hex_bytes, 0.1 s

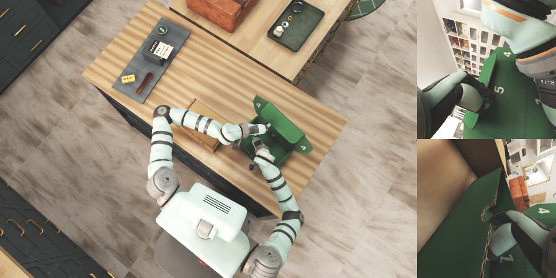R 193 1428 380, 32 93 16, -41 -2 91, 56, tips 14 5 105, 18 73 105, 4 73 105. L 205 1268 418, 51 73 45, -84 53 11, 0, tips 10 -36 102, 20 -41 105, 2 -42 105. Base. Camera 1444, -4 96 28, 100 4 0

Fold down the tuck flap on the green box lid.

80080080080080080058E8008008008008008008008008007CB8657DB78F82F75FFA17F28407FF8007BF8007F87C57FE800800800
